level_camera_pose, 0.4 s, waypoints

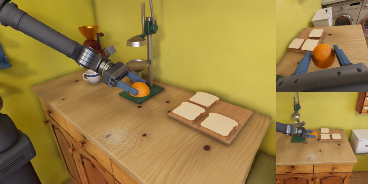R -13 275 555, 84 42 -34, -38 0 -92, 68. Camera 433, -3 47 88, 100 5 0
R497569389584542466462500408068

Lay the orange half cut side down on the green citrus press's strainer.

R478559418590542492491500400066
